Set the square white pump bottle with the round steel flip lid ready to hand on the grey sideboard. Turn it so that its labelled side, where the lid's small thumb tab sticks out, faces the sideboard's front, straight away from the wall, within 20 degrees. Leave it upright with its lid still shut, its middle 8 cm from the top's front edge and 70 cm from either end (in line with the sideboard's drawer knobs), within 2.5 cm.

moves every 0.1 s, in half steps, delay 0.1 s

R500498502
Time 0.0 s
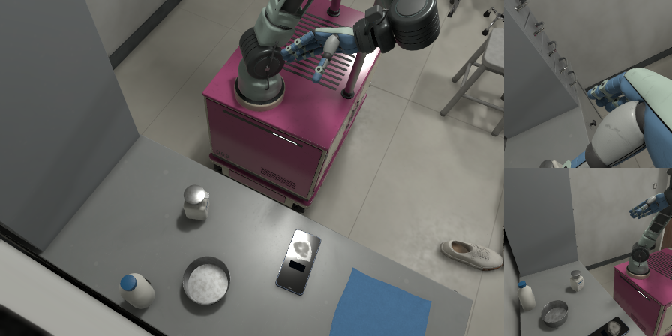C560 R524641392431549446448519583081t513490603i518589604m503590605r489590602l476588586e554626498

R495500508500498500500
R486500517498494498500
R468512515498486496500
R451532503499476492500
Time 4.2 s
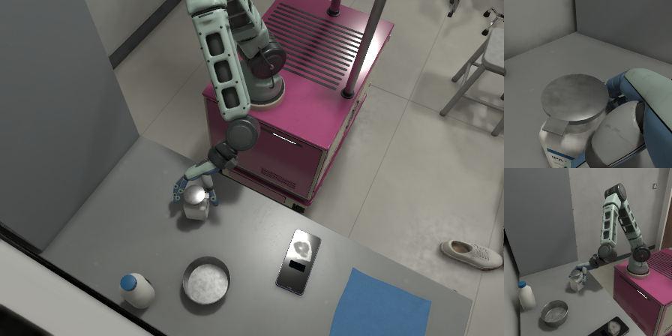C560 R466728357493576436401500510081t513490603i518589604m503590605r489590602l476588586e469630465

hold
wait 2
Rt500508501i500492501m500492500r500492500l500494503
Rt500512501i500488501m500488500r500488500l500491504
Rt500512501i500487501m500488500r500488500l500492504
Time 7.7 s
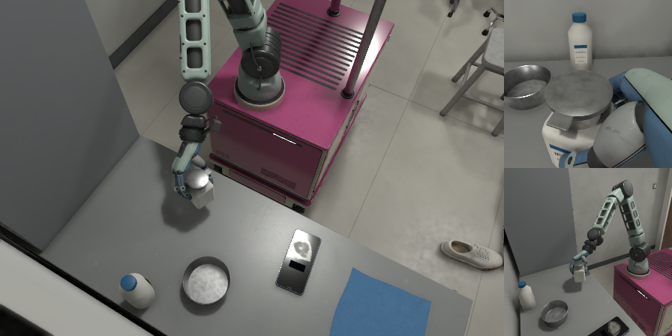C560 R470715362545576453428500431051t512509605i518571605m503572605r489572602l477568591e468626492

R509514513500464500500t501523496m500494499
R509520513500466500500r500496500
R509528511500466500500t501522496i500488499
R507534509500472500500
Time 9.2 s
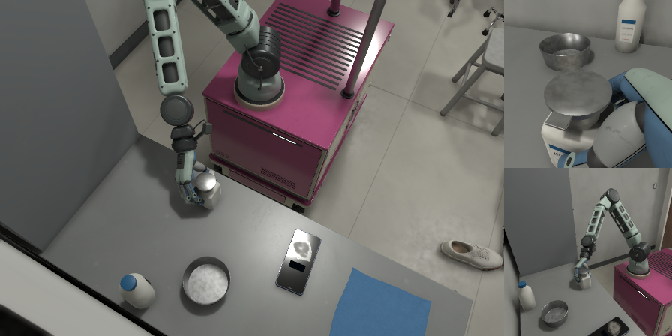C560 R472728366558576470454500411055t513506605i517573605m503573605r489573602l477569591e446637491

Rt500497500i500504500m500505500r500505500
Rt500488500i500511500m500511500r500512500l500510498
Rt500487499m500511500r500510500l500512496
Ri500507500r500508500
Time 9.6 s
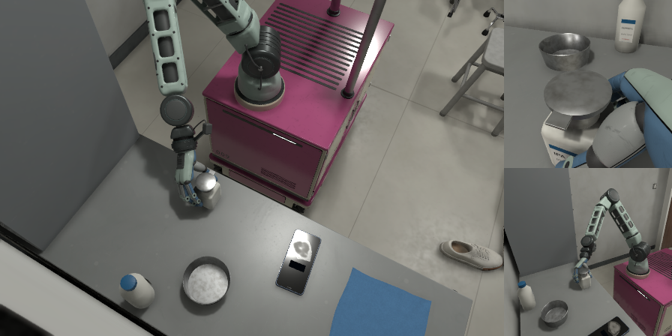C560 R472728366558576470454500411076t513496605i517584606m503584606r489584603l477581590e446637491

Rm500503500l500505497
R502496502t500499500
R498488504
R491476507
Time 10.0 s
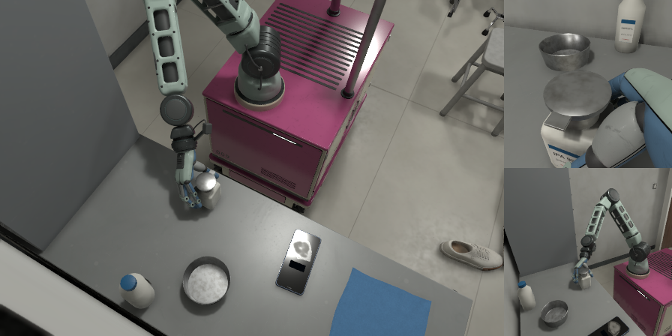C560 R472727366558576470454500411081t513492604i517584606m503587605r489587602l477583588e447637491

R483456512
R472438515
R470422513e603450513
R472412513
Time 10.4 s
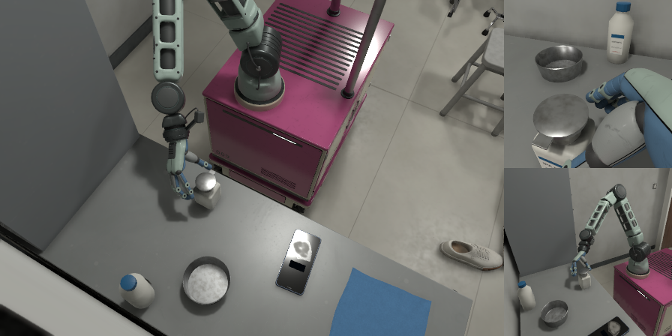C560 R466715368558576470454500411081t513492604i517584606m503587605r489587602l477583588e464628495

R479410508
R482418502
R490436499
R496458500
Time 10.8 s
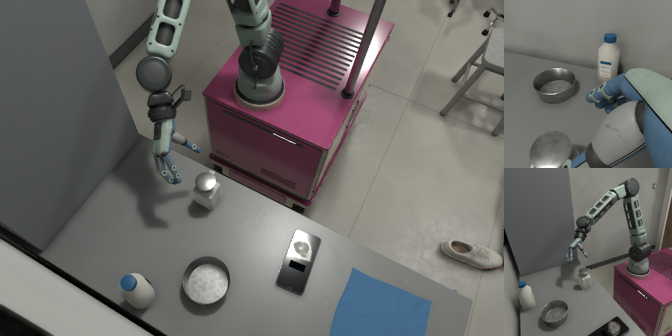C560 R462698369558576470454500411081t513492604i517584606m503587605r489587602l477583588e481622496

R500478500500498502500
hold
R502498500500500500500
hold
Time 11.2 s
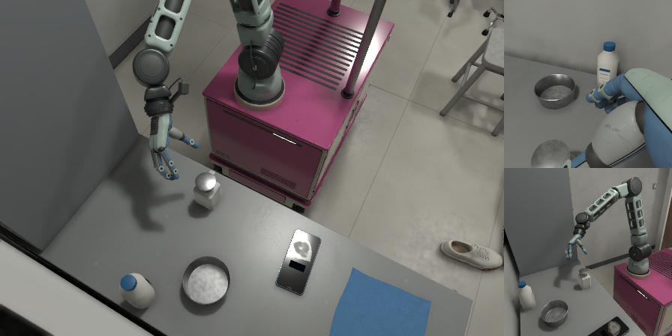C560 R462695369558576471455500411081t513492604i517584606m503587605r489587602l477583588e483621495

hold
hold
hold
hold
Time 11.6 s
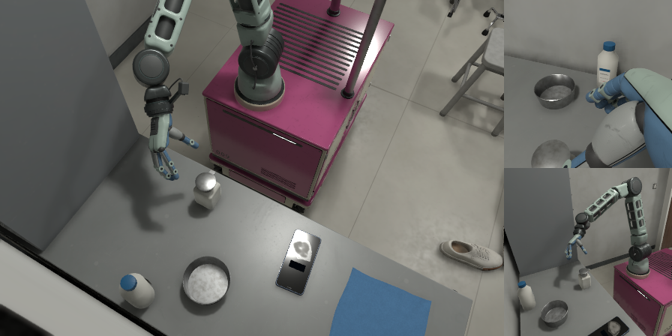C560 R462695369558576471455500411081t513492604i517584606m503587605r489587602l477583588e483621495

hold
hold
hold
hold
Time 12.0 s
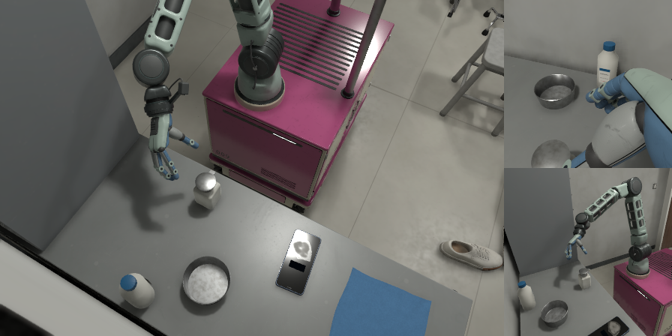C560 R462695369558576471455500411081t513492604i517584606m503587605r489587602l477583588e483621495

done
